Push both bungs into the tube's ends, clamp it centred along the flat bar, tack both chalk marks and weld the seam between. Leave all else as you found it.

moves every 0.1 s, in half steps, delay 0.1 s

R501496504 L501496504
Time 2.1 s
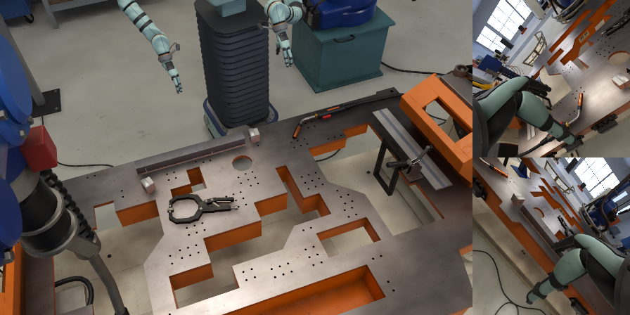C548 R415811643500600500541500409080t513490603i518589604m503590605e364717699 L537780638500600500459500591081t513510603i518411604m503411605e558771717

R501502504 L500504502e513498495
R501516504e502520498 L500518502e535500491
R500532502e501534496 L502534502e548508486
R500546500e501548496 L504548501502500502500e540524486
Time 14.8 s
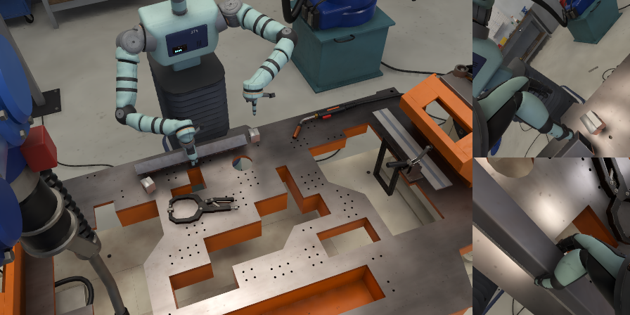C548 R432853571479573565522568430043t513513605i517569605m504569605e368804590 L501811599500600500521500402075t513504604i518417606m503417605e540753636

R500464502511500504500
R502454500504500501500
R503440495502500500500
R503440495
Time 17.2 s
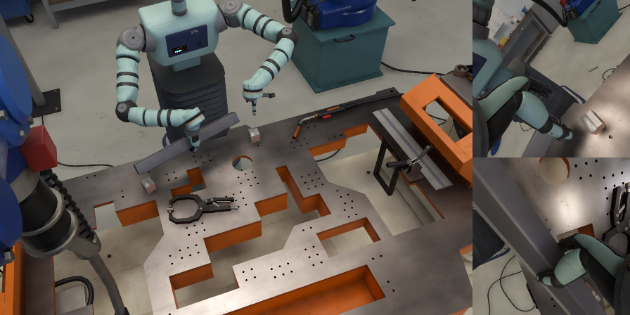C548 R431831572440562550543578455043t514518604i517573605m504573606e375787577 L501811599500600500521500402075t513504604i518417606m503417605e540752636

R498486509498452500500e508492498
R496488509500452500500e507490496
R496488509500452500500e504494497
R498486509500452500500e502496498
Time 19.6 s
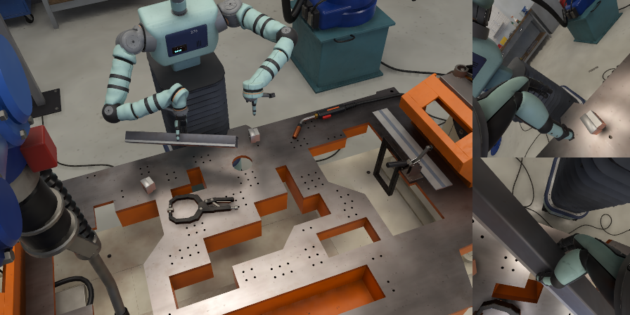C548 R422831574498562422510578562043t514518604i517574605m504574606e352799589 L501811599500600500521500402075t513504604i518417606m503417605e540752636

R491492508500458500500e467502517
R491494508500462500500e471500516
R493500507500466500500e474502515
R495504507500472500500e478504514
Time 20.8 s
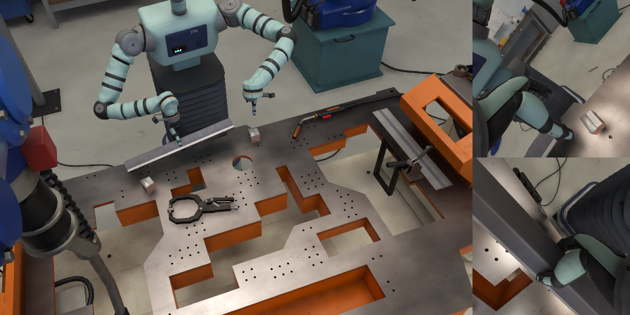C548 R421841575535562430480578559043t514518604i517574605m504574606e342804600 L501811599500600500521500402075t513504604i518417606m503417605e540752636

hold
hold
hold
R499490506502500502500
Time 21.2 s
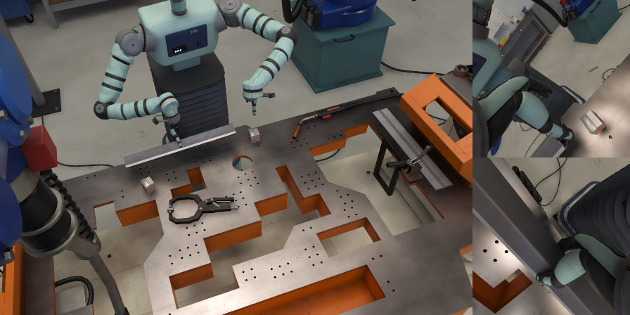C548 R421842575534562430480578559043t514518604i517574605m504574606e342804600 L501811599500600500521500402075t513504604i518417606m503417605e540752636

R499492504505500503500
R499496504507502505500
R501500504509502506500
R501504504512502508500
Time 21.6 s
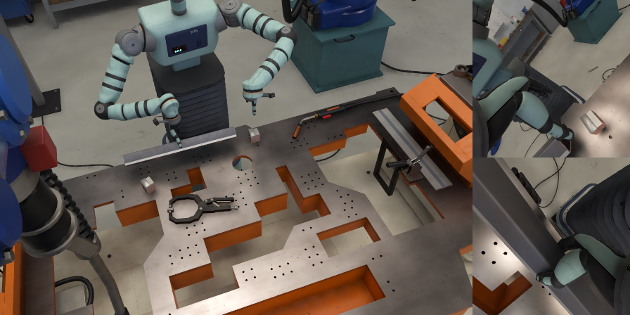C548 R421844575532566432478575563043t514518604i517574605m504574606e344804599 L501811599500600500521500402075t513504604i518417606m503417605e540752636

R501504504514502507500
R501502504514502507500
R501502506514502507500
R501502506512502508500
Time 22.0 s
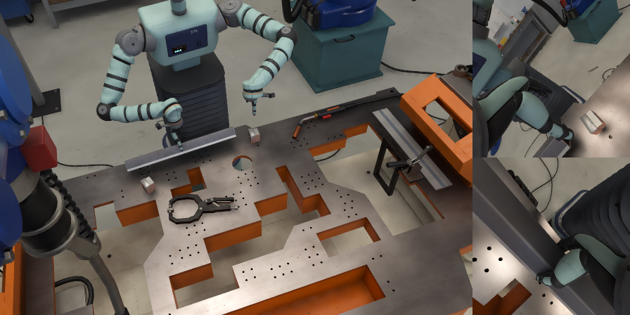C548 R421848575527574439475567570043t514518604i517574605m504574606e347803596 L501811599500600500521500402075t513504604i518417606m503417605e540752636

R501500504511502506500
R500498500515500505500
R500496498518500507500
R501492496524500507500
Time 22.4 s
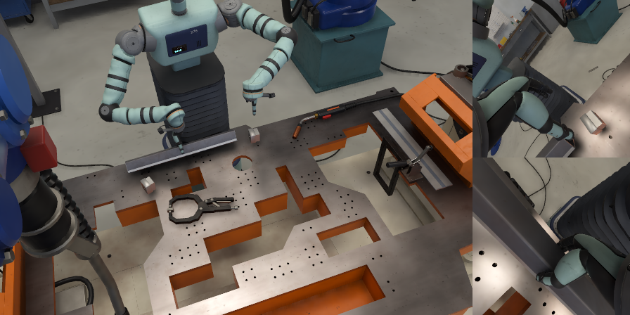C548 R421851574523582447472558577043t514518604i517574605m504574606e350803593 L501811599500600500521500402075t513504604i518417606m503417605e540752636

R503490493528500509500
R504488491531500510500
R504486491533500512500
R505486493533500510500
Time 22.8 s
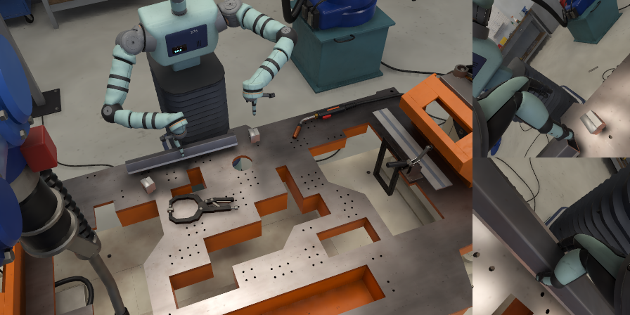C548 R422853572516593466469537587043t514517604i517573605m504573606e357798587 L501811599500600500521500402075t513504604i518417606m503417605e540752636

R503488493533500510500
R503490493533500510500
R503490493533500510500
R503488493528500509500
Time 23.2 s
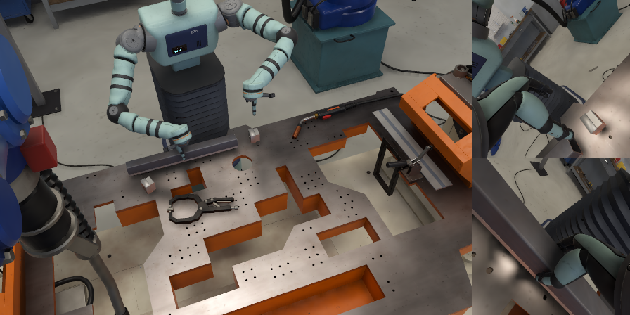C548 R422854571508599491467511594043t514516605i517572605m504572606e365795582 L501811599500600500521500402075t513504604i518417606m503417605e540752636

R503488495526500509500
R502488498520500506500
R502498500511500504500t502531490i500476496m500486497
Rt500512498i500492499m500495499
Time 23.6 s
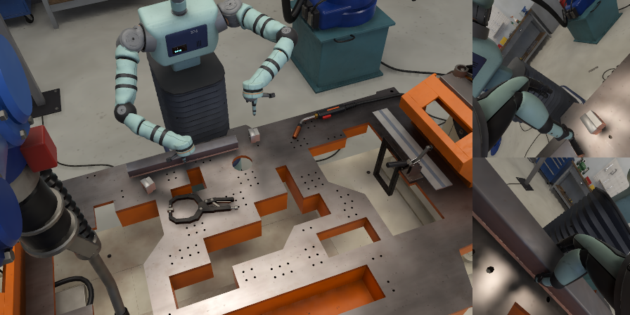C548 R422855570503600509467493594043t514515605i517571605m504571606e372793581 L501811599500600500521500402075t513504604i518417606m503417605e540752636

Rt500499500i500501500m500501500
Ri500502500m500502500
Rt500499500i500502500m500502500
Rt500499500i500502500m500502500
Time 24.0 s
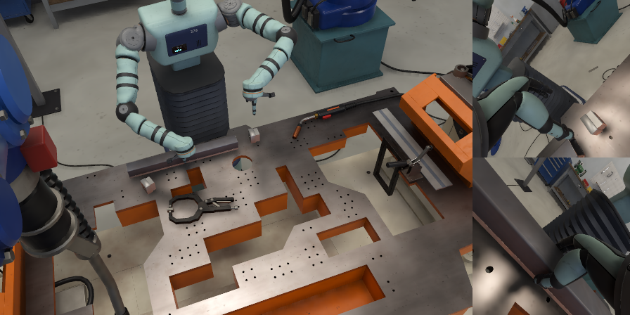C548 R423855570502600509467492594048t515513605i517574605m503573606e373793580 L501811599500600500521500402075t513504604i518417606m503417605e540752636

Rt499494499i500505500m500505500
Rt499486499i500511500m500510499
Rt499485499i500509500m500512499
Rt499490500i500507499m500507499
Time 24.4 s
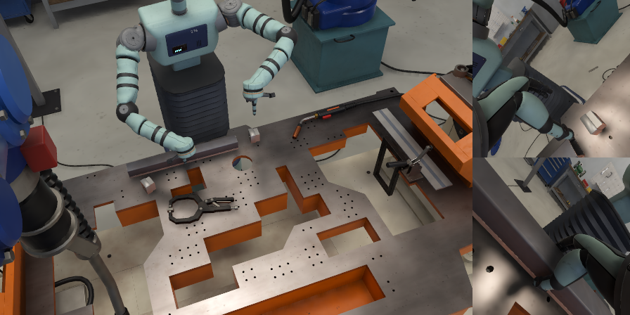C548 R423855570502600510467492594065t514504604i517583606m503581606e373793580 L501811599500600500521500402075t513504604i518417606m503417605e540752636

Ri500501500m500501500
Ri501499500m500497500
Rt499501500i501496500m500496500
Ri500496500
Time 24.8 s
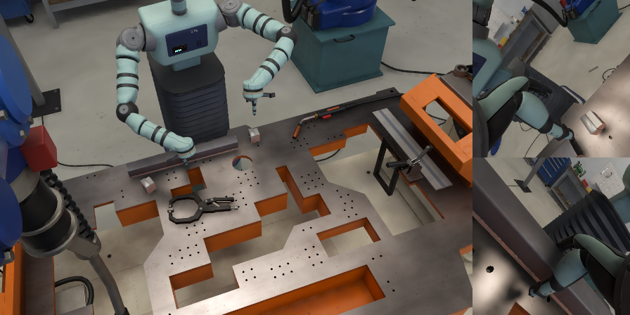C548 R423855570502600510467492594073t513497604i518583605m503583605e373793580 L501811599500600500521500402075t513504604i518417606m503417605e540752636

Ri500497500m500498500
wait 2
R498484502
R498472502496500501500
R501454504494500501500
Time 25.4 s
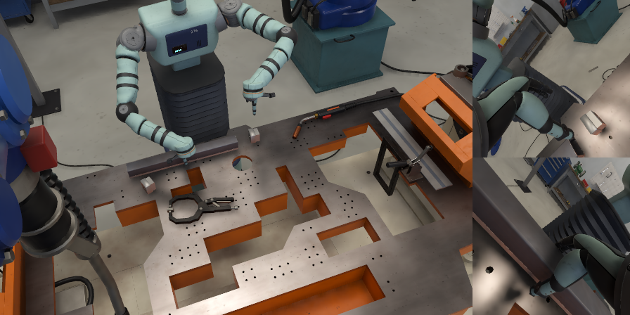C548 R422853570502600509467492594070t512498604i518581605m503581605e372791579 L501811599500600500521500402075t513504604i518417606m503417605e540752636

R498438502493500504500
R496432499493506504500
R493436495492516502500t500498500i500502500m500502500e477470486
R485452487494534501500t500497500e467482496
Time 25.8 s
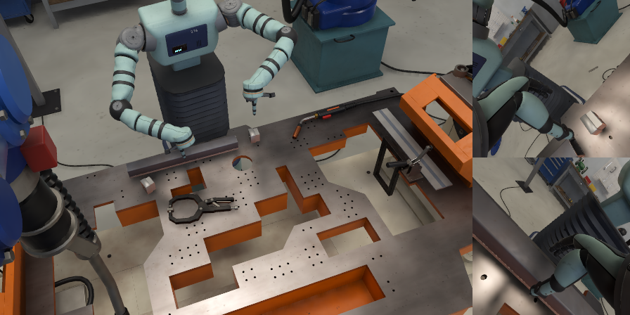C548 R422841570500600503470498595070t512498604i518581605m503581605e366784576 L501811599500600500521500402075t513504604i518417606m503417605e540752636

R477472478498554502500i500502500
R469486469500568502500
R464494464500576500500
R464496464500580500500
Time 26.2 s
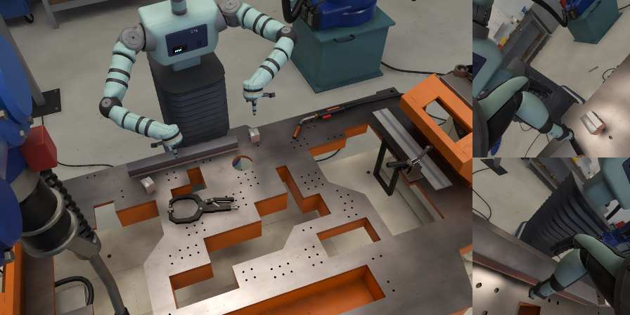C548 R417836564499600501513500599075t512495604i518583605m503583605e354782578 L501811599500600500521500402075t513504604i518417606m503417605e540752636

R464498464500582500500
R464498464500582500500 L500502502
R464498464498580500500 L500508502
R462498465498580500500 L500516502
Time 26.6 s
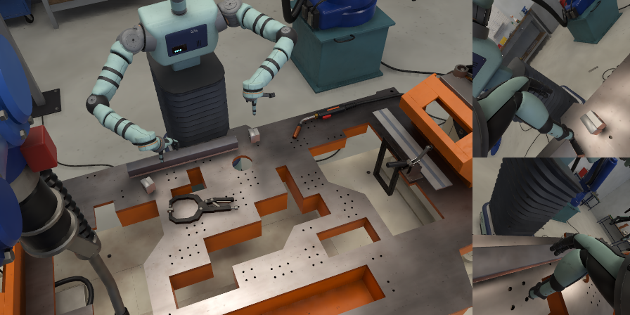C548 R409836555499600501569500572075t512495604i518583605m503583605e340782584 L501812599500600500521500402075t513504604i518417606m503417605e540753635

R462498465498580500500 L501524504
R464498464498580498500 L499532504
R466498464498580498500 L500540502500500498500
R466498464500582500500 L500548502
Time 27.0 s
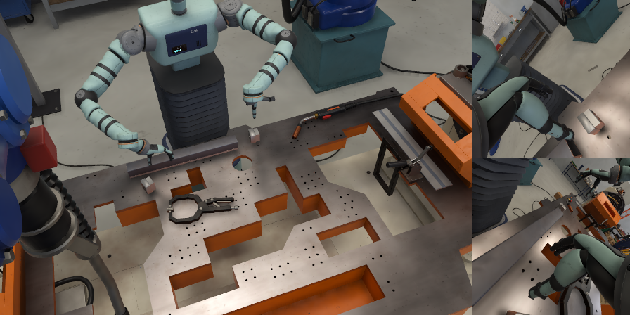C548 R401836546500600501598500519075t512495604i518583605m503583605e328779592 L501818599500600500521500402075t513504604i518417606m503417605e539758635

R465498466500582500500 L500550502
R465498466498580500500 L500548502
R467498466498578500500 L500542502
R469498467498576500500 L500534502
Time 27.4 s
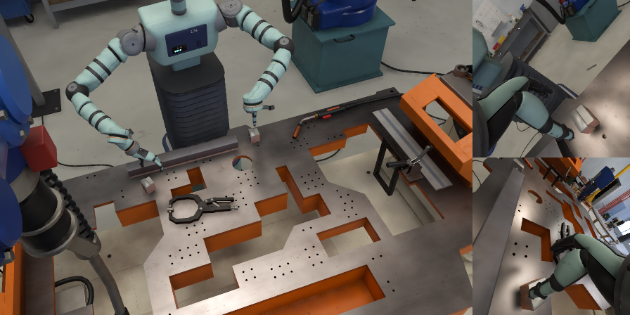C548 R393836538500600501591501458075t512495604i518583605m503583605e321774596 L501830599500600501521501402075t513504604i518417606m503417605e537766635

R472496471498570500500e493500507 L500526502
R480496480498552500500 L501520504
R485498489498534500500 L501512504
R493498495498516502500
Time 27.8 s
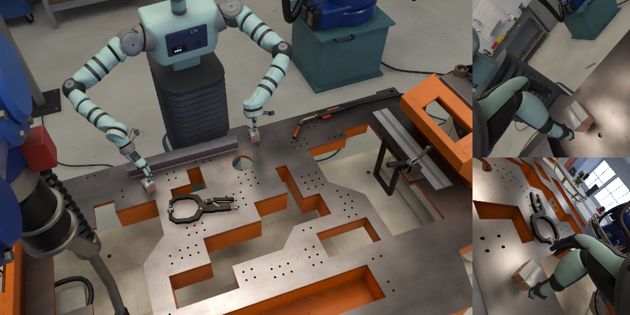C548 R387836532500600501563500423075t512495604i518583605m503583605e320774598 L501836599500600500521500402075t513504604i518417606m503417605e536770635

hold
R500498502500500500500
R501496504500500500500
R501496504
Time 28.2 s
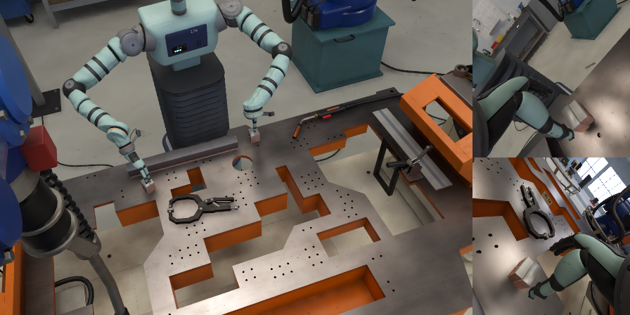C548 R387836531500600501560500420075t512495604i518583605m503583605e320774598 L501836599501600500521500402075t513504604i518417606m503417605e536770635

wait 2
L500498502
R502496502
R503496504
hold
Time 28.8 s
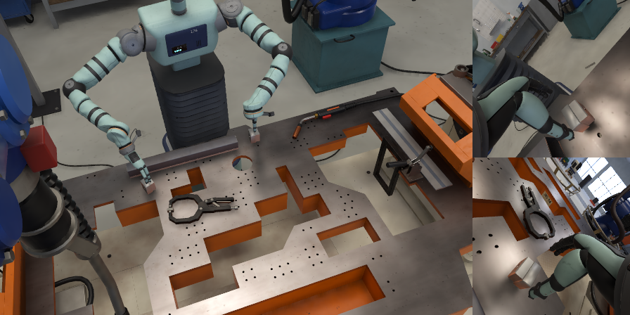C548 R387836531500600501560501420075t512495604i518583605m503583605e320774598 L501836599501600500521500402075t513504604i518417606m503417605e536770635

hold
hold
R500504502t501505500i500495500m500496500 L502504502t500496500i500504500m500504500
R500514502t501512502i500493501 L502514502
R500526502500502500500t500503500i500499500m500498500 L500528502t500498500i500502500m500501500
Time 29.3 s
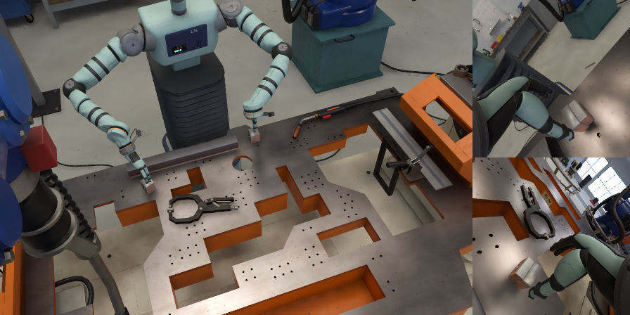C548 R387837531500600501560501420070t513498604i518580606m503581605e320775598 L501837599501600500521500402070t513502604i518419606m503419605e535771635

R500538502t500507500i500497500m500498500 L500540502t500491501i500504501m500503500
R500546502t501518499i500488500m500494500 L501546504500500502500t500499500i500501500m500501500
R500546502498500500500t500501500i500499500m500499500 L501548504
R503540504t500492500i500504500 L500542502
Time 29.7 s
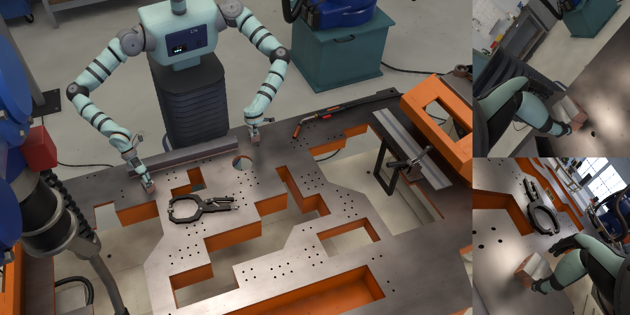C548 R387847531500600501559501419050t513511605i518572606m504576605e322782599 L501847599500600501521501402063t513497605i518422606m503421605e532778636

R501532504t499488499i500507499 L500530502t500502500
R500518502t500493499 L500518502
R500506502t500498500 L500508502
R500500502
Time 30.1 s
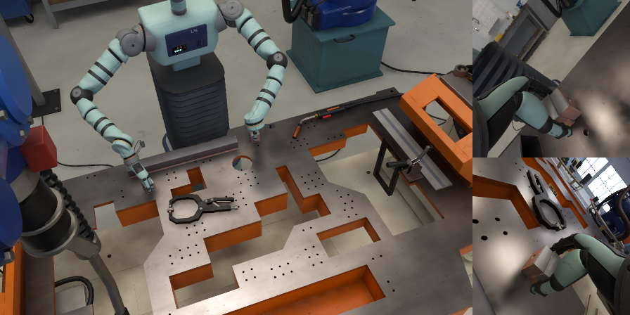C548 R387853531500600500559500419066t513500604i518578605m504578605e324785599 L501853599500600501521501402066t513500605i518422606m503421605e530782636

L501498504
hold
Rt500501500i500496500m500497500 Lt500498500i500501500m500503500
Rt500503500i500494500m500495500 Lt500496500i500503500m500505500
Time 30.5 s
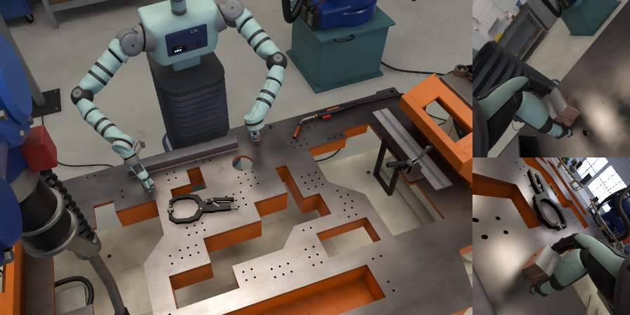C548 R387854531500600500559500419066t513500605i518578605m504578605e324785599 L501854599500600501521501402066t513500605i518422606m503421605e530782636

Ri500494500m500495500 Li500503500m500505500
Rt500503500i500494500m500495500 Lt500496500i500504500m500505500
Rt500503500i500494500m500495500 Lt500496500i500503500m500505500
Rt500503500i500495500m500495500 Lt500496500i500504500m500505500
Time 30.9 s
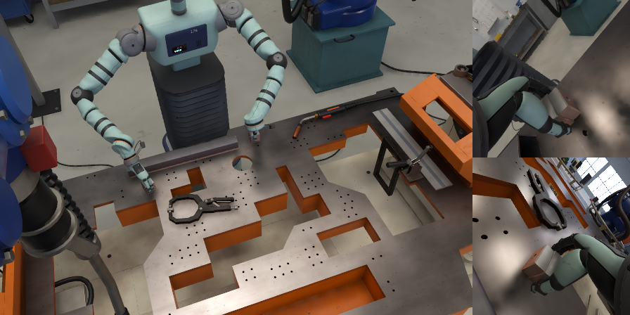C548 R387854531500600500559500419055t513503605i518571605m504572605e324785599 L501854599500600501521501402056t513496605i518425606m504427605e530782636

Rt500503500i500495500m500495500 Lt500496500i500504500m500505500
Rt500503500i500500501m500495500 Lt500496500i500504500m500505500
Rt500503500i500501500m500500499 Lt500496500i500504500m500505500
Rt500503500i500501500m500501500 Lt500501500i500504500m499500500
